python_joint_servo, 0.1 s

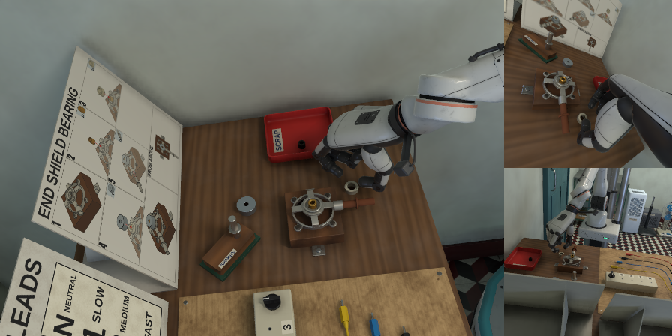R joints 5 10 114 -43 28 45, 658 -82 28, 3 -1 -100, 88 -46 3, 17, tips 24 39 154, 25 94 156, 9 62 105, -14 57 94, -30 56 84. Torso joints 365. Base. Camera 686 548 835, 16 -63 -76, -99 -9 -14
arm.servo_j([0.081, 0.167, 1.986, -0.747, 0.486, 0.784])
arm.gripper.move(0.017)
arm.move_thumb(0.024, 0.039, 0.154)
arm.move_index(0.025, 0.094, 0.156)
arm.move_middle(0.009, 0.062, 0.105)
arm.move_ring(-0.014, 0.057, 0.094)
arm.move_little(-0.030, 0.056, 0.084)
torso.move(0.365)
base.move(0.000, 0.000, 0.000)

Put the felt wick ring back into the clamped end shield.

arm.servo_j([0.082, 0.183, 2.002, -0.781, 0.457, 0.836])
arm.move_thumb(0.024, 0.040, 0.154)
arm.move_index(0.025, 0.093, 0.156)
arm.move_middle(0.008, 0.062, 0.105)
